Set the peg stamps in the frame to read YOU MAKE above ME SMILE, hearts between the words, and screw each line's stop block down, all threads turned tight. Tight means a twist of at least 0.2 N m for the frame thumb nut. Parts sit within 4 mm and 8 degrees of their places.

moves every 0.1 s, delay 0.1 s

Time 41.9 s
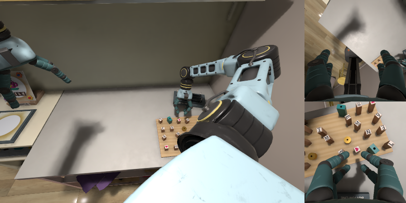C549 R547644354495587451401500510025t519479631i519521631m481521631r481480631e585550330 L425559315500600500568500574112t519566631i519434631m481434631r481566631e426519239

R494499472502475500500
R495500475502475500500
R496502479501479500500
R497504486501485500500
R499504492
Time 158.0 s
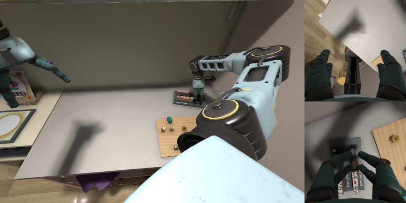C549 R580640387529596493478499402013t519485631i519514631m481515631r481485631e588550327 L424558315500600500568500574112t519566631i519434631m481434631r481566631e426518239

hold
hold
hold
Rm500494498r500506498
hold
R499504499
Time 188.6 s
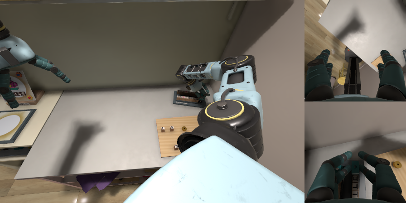C549 R589639386575565487483500401012t519486631i519514631m481515631r481485631e577561335 L425558315500600500568500574112t519566631i519434631m481434631r481566631e426518239

R500507499r500507499
R500507498
R500507498
R500506498r500507498
R500506498m500493498
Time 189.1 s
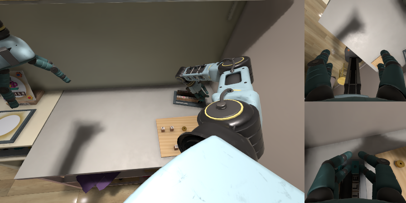C549 R589643386575565487483500401012t519486631i519514631m481515631r481485632e576563336 L425558315500600500568500574112t519566631i519434631m481434631r481566631e426518239

R500506498r500507497
R500506498
R500506499
R500506499r500507497
R500507499
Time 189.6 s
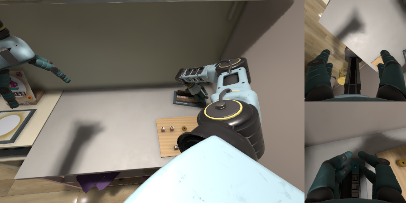C549 R589646386575565487483500401012t519486631i519514631m481515631r481485631e574564336 L424558315500600500568500574112t519566631i519434631m481434631r481566631e426518239

R500507498
R500507498m500492497
R500499499
hold
hold
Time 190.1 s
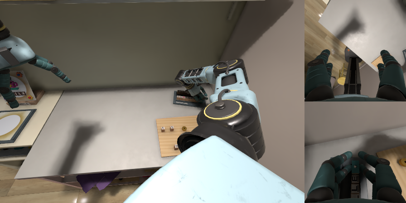C549 R589647386574566487483500401012t519486631i519514631m481515631r481485631e574565337 L425558315500600500568500574112t519566631i519434631m481434631r481566631e427518239

hold
Rm500492497
R500498498
hold
R500498498
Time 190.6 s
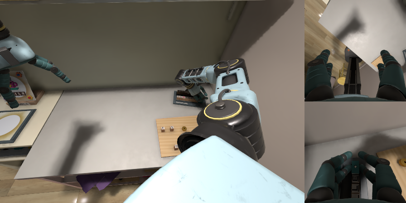C549 R589647386574566487483500401012t519486631i519514631m481515631r481485631e574565336 L425558315500600500568500574112t519566631i519434631m481434631r481566631e426518239

R500497497500500499500m500491497
R500499497r500508498
R500501497
R500503498
R500504498
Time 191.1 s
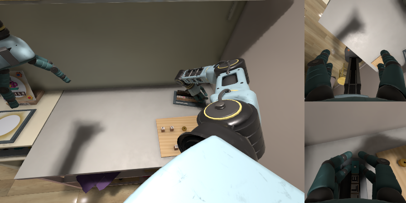C549 R589647386575565487483500401012t519486631i519514631m481514631r481485631e574565336 L425558315500600500568500574112t519566631i519434631m481434631r481566631e426518239

R500505498
R500499499
hold
Rm500493498r500510497
R501498498
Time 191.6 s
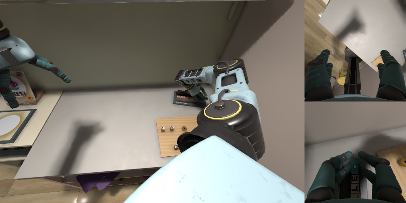C549 R589647386575565487483500401012t519486631i519514631m481514631r481484632e573565336 L425558315500600500568500574112t519566631i519434631m481434631r481566631e426518239

Rm500493498r500510496
Rr500510496
hold
hold
R501498499r500510496
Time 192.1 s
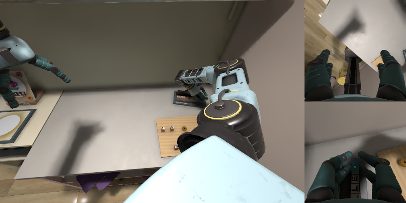C549 R589647386575565487483500401012t519486631i519514631m481515631r481485631e574565336 L425558314500600500568500574112t519566631i519434631m481434631r481566631e426518239

hold
R501500499501501500500
R501502498m500492497
R500503498
R500504498500500500500
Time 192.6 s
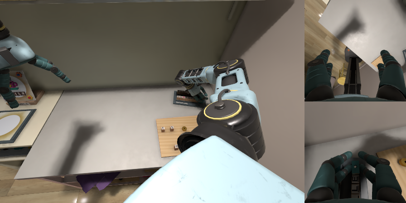C549 R590647386575565487482501402012t519486631i519514631m481515631r481486631e574565336 L425558315500600500568500574112t519566631i519434631m481434631r481566631e426518239

R501505498
R501499499m500492497r500510497
hold
hold
hold
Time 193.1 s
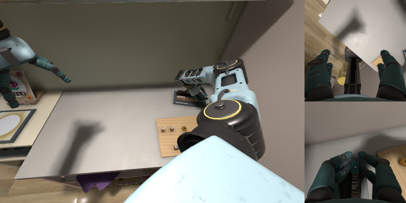C549 R590647386575565487483500402012t519486631i519514631m481515631r481485631e573566336 L425558315500600500568500574112t519566631i519434631m481434631r481566631e427518239

hold
R500499498
Rm500491497
R500500498500499501500
R500501498
hold
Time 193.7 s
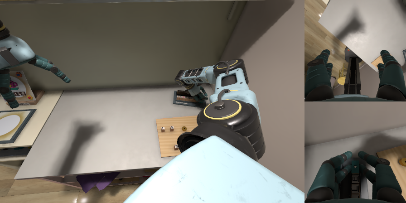C549 R589647386575565487483500401012t519486631i519514631m481515631r481485631e574565336 L425558315500600500568500574112t519566631i519434631m481434631r481566631e426518239

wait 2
R500500498
R501498499
Rm500491497
R501500499
R500502499
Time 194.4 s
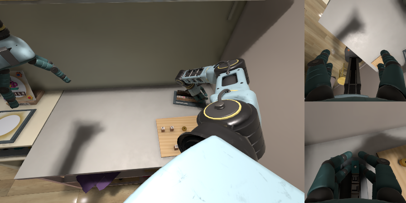C549 R589647386574566488483500401012t519486631i519514631m481515631r481485631e574565336 L425558315500600500568500574112t519566631i519434631m481434631r481566631e426518239

R500505498
R500505498t500493500i500507500m500498498r500503498
R500499499m500499498r500502498
Rm500500498r500501498
Rm500501499r500501499
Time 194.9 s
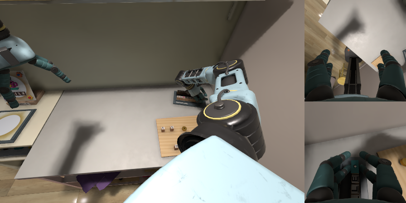C549 R589648386574566488483500401024t519480631i519520631m481516630r481484630e573566336 L425558315500600500568500574112t519566631i519434631m481434631r481566631e426518239

Rm500501499r500499499
Rm500501500
R500498498m500502500r500497500
Rm500503501r500496501
Rt500506500i500494500m500498502r500502502
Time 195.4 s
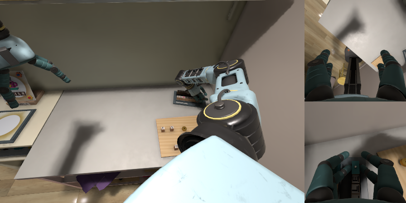C549 R589648386574566488483500401026t519479631i519521631m481518630r481483630e574565336 L424558315500600500568500574112t519566631i519434631m481434631r481566631e426518239

R500500498499500499500m500498501r500502501
R500501498t500505500i500494500m500496501r500504501
Rt500503499i500496499m500496499r500503499
Rt500506498i500492497m500491497r500508497
Rt500501500i500499500m500498500r500501500
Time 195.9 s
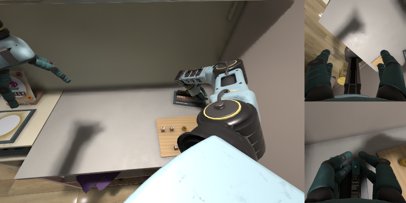C549 R589648386575565487483499401012t519486631i519514631m481516631r481485631e573566337 L425558315500600500568500574112t519566631i519434631m481434631r481566631e426518239

Rm500498500
Ri500503501
Rm500497500r500502500
Rt500499500
hold
R500498498m500497499
R500497498m500496499r500503499
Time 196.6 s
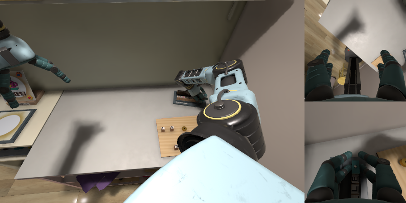C549 R589648386575565487484499401013t519485631i519514631m481516632r481484632e573566337 L425558315500600500568500574112t519566631i519434631m481434631r481566631e426518239

R500497498501501500500
R501500498
R500502498m500496498
R500503498500500500500t500498500i500503500m500498498r500501499
R500503498t500493500i500507500m500504498r500496499
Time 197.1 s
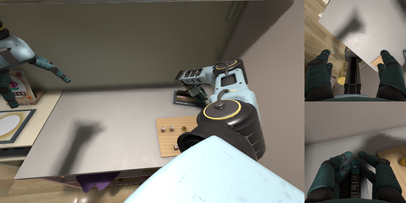C549 R589648386575565487483500402014t519485631i519515631m481515631r481484631e573566337 L425558315500600500568500574112t519566631i519434631m481434631r481566631e426518239

Rt500494500m500505499r500495499
R500501499m500505500r500495499
R500500499r500497500
Rm500502501
hold
hold
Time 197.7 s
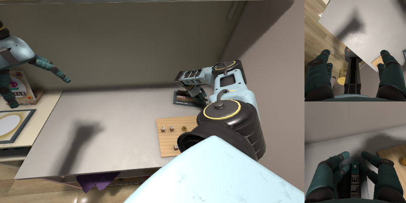C549 R589649386575565487483500401026t519479631i519521631m481521631r481478631e573567337 L425558315500600500568500574112t519566631i519434631m481434631r481566631e426518239

R500492499
R500485499t500501500i500499500m500499500
R500475498501501502500t500501500r500501500
R500470497501503504500t500499500
R497476493502506510500t500499500
R493485486503510514500
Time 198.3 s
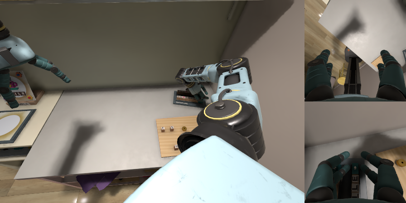C549 R589642386573567486481500402025t519479631i519520631m481521631r481479631e578561335 L425558314500600500568500574112t519566631i519434631m481434631r481566631e426518239

R484494474505512518500
R476498462506513519500
R469500454506513520500
R466501449506513520500
R464501448507514520500
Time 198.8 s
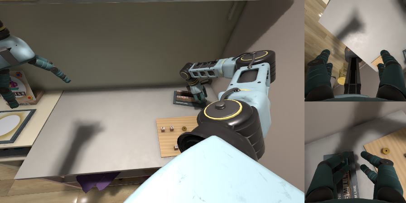C549 R581640374552584483466501406025t519479631i519520631m481521631r481479631e588551327 L424558314500600500568500574112t519566631i519434631m481434631r481566631e426518239

R463501447508514520500
R463501447508514519500e522479472
R463501447509514519500e520482471
R463503447509514519500
R463506448510514519500
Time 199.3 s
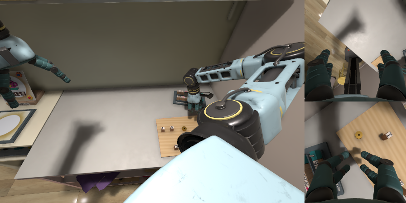C549 R566641354526596487450502414025t519479631i519520631m481520631r481479631e597542316 L424558315500600500568500574112t519566631i519434631m481434631r481566631e426518239

R465516451511513518500
R468526456510512517500
R476528467508509513500
R484525478505506509500
R492516488
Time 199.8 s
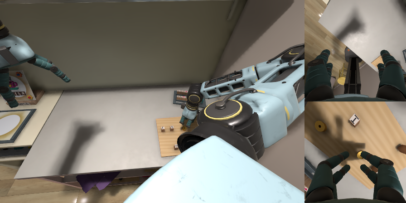C549 R553649338503600499436501423025t519479631i519520631m481520631r481479631e598540313 L424558315500600500568500574112t519566631i519434631m481434631r481566631e427518240

hold
hold
hold
hold
hold
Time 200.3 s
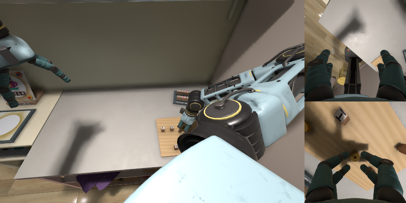C549 R551652336500600500435500424025t519479631i519520631m481520631r481479631e598541314 L424558315500600500568500574112t519566631i519434631m481434631r481566631e427518239

R500504499t500505500i500496500m500495500r500504500
R500509499
R500512498r500504500
R500512498t500503499i500495499m500495499r500505499
R500509499t500505500i500496500m500496500r500503500
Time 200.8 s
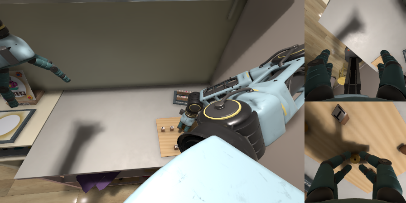C549 R551656336500600500435500424016t519484631i519516631m481515631r481484631e597542316 L424558315500600500568500574112t519566631i519434631m481434631r481566631e427518239

R501506499i500496500m500496500r500504500
R501504499t500504501i500496501m500496501r500503501
R500502498t500505500i500496500m500496500r500503500
Rt500505500i500495500m500495500r500504500
Rt500506500i500495500m500495500r500504500
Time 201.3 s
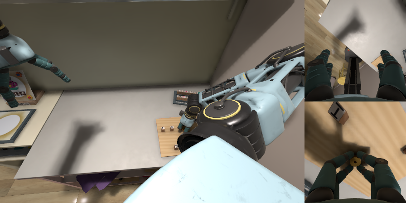C549 R551658336500600500435500424002t519491631i519510631m481509631r481489631e596543317 L424558315500600500568500574112t519566631i519434631m481434631r481566631e427518239

R500499499i500495500m500495500r500504500
Rt500501500i500496500m500499500r500504500
Rt500499499r500505500
R500498499t500504498i500496498m500496498r500502499
R501492501t500508497i500492496m500491496r500506497e505497494
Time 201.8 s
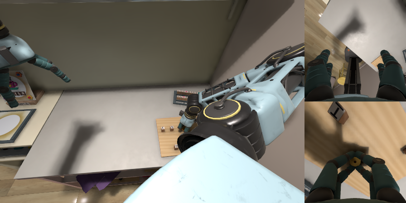C549 R552658336500600500435500424000t519493631i519507632m481507632r481493631e596543317 L424558315500600500568500574112t519566631i519434631m481434631r481566631e427518239

R504484505t500511496i500488494m500486494r500510494e507493489
R512472518i500486493m500486493r500512494e510487482
R520464532t500509496e510485479
R528467546t500506497i500491495m500492496r500507497e508489483
R533475555t499505498i500492496m500493497r500506497
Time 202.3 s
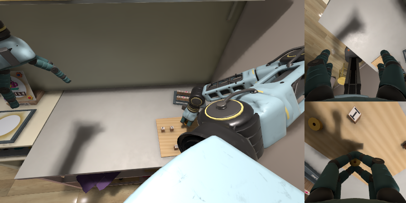C549 R557648345501600500435500424000t519498630i519504630m481502629r481495629e600540311 L424558315500600500568500574112t519566631i519434631m481434631r481566631e426518239

R536485560i500491496r500507497
R537491562t499506497i500489495m500491496r500509496
R537494562t499507497m500490495
R538495561
R538496561i500488494r500510495
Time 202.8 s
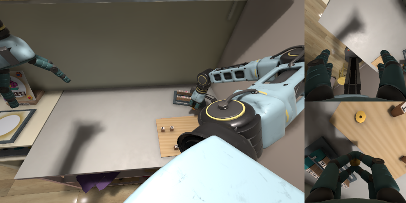C549 R572644370500600499435499424000t519498630i519504631m481502630r481495630e598543314 L424558315500600500568500574112t519566631i519434631m481434631r481566631e426518239

R538496562t500505497i500490495m500492496r500508496
R538497561
R536497559t499507496i500488494m500490495r500510495
R530497549
R523498537
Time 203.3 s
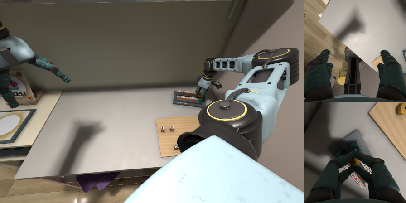C549 R586643394499600499435499424000t519498630i519504631m481502630r481495630e589552326 L424558315500600500568500574112t519566631i519434631m481434631r481566631e426518239

R514498521
hold
R503499502
hold
Rt500506497i500490495m500492495r500508496
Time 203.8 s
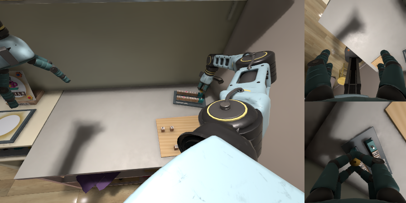C549 R590643400500600500435500424000t519498630i519504631m481502630r481495630e585555330 L424558314500600500568500574112t519566631i519434631m481434631r481566631e426518239

Rt500504498i500492496m500494497r500506497
R499500498
R499501498t499505498
R499502498
R500502498
R500503498
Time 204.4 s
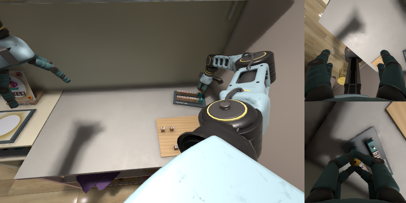C549 R590644400500600500435500424000t519498630i519504630m481502630r481495630e584556330 L424558314500600500568500574112t519566631i519434631m481434631r481566631e426518239

R500502498
R500503498
R500504498
R500505499
R500505499
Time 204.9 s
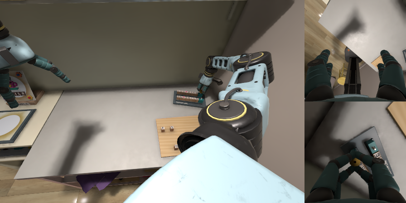C549 R590646400500600500435500424000t519498630i519504630m481502630r481495630e584556331 L424558314500600500568500574112t519566631i519434631m481434631r481566631e426518239

R500504499
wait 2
Ri500491496m500493496r500507497
Rm500493497r500506498
hold
R500499498500504500500
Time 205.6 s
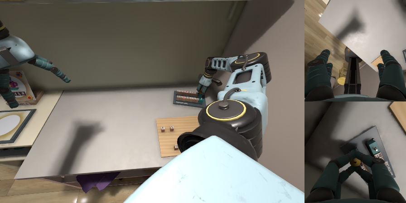C549 R590647400500600500435500424000t519498630i519505631m481502630r481495630e583557331 L424558315500600500568500574112t519566631i519434631m481434631r481566631e426518239

R500499498500523500500r500506497
R500499498500545500500i500491496
R500499498500562500500
R500499498500570500500i500490496m500492496r500507497
R500499498501573500500t499506497i500489495m500491495r500508496
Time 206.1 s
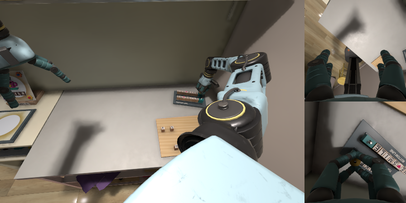C549 R590647400500600500404500473000t519498630i519505631m481502630r481496630e583557331 L424558315500600500568500574112t519566631i519434631m481434631r481566631e426518239

R500499498501574500500t499505498i500490496m500492496r500507497
R501499498501574500500i500490495
R500499498500575500500
R500499498500575500500t500505498i500492496m500493497r500506498
R500499498500575500500
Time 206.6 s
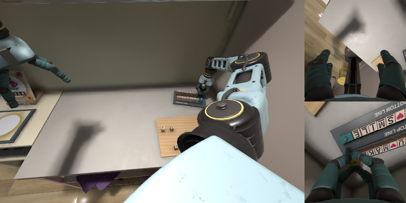C549 R590647400500600500428500569000t519497631i519504631m481502630r481496630e583557331 L424558314500600500568500574112t519566631i519434631m481434631r481566631e426518239

R500499498501574500500t499504498i500493497r500505498
R500499498501574500500t499503498i500494497m500494497r500503498
R500499498501574500500
R500499498500574500500t499504498i500492496m500493496r500505497
R500499498500575500500t499506497i500490495m500490495r500508496
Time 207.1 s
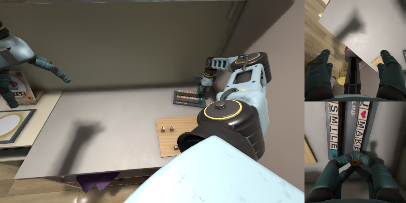C549 R590647400500600500522500597000t519497630i519504630m481502630r481496630e583557331 L424558314500600500568500574112t519566631i519434631m481434631r481566631e426518239

R500499498501575500500i500489495r500509496
R500499498501575500500m500489495
R500499498501574500500t500507497
R500499498500574500500m500490495r500508496
R499499498500574500500t499506497i500490495m500491495r500507496
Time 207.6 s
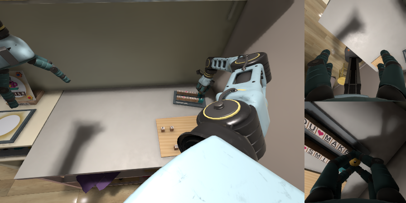C549 R590647400500600500595500530000t519497630i519503631m481502631r481496630e583557331 L424558315500600500568500574112t519566631i519434631m481434631r481566631e426518239

R499499498500574500500i500491496m500492496r500506497
R500499498501574500500r500507497
R500499498501575500500i500490495m500490495r500508496
R500499498501575500500
R500499498500575500500
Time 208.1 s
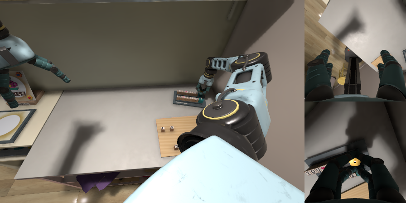C549 R590647400500600500574500433000t519497630i519504631m481502631r481496630e583557331 L424558315500600500568500574112t519566631i519434631m481434631r481566631e426518239

R500499499500571500500
R500499499500552500500t500503498i500495497m500495497r500504498
R500499499500530500500t500495500i500504499m500505499r500496500
Rt499489500i500510500m500511500r500490501
Rt499489501i500512501m500512501r500489502
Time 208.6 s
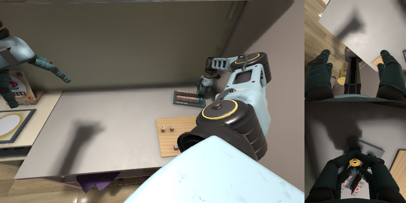C549 R590647400500600500518500402000t519492630i519506630m481506630r481493630e583557331 L424558315500600500568500574112t519566631i519434631m481434631r481566631e426518239

Ri500511501m500511501r500490502
Ri500505501m500505501r500495501
Ri500501500m500501500r500499500
Ri500499500m500499500
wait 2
R499498498
hold
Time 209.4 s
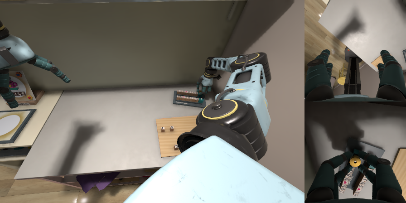C549 R590647400500600500517500401013t518485631i519515631m481515631r481485631e583557331 L424558315500600500568500574112t519566631i519434631m481434631r481566631e426518239

hold
hold
R500499498500477500500
R500499498500454500500
R500499498500436500500
R500499498500429500500
